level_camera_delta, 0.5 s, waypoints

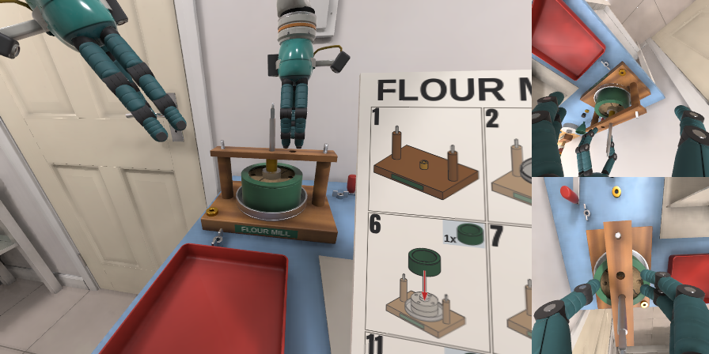R 52 66 348, 3 100 0, -15 0 -99, 55, tips 0 -37 146, 12 36 147, -12 35 147. L -154 28 262, 34 91 25, -59 0 81, 126, tips 0 83 140, 12 -83 142, -12 -83 142. Base. Head -14 24. Camera 1066, 0 41 91, 100 0 0

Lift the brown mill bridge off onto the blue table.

R499516500500500500501t500499500i500500500m500500500 L500500500t500500500i500500500m500499500 B500500500
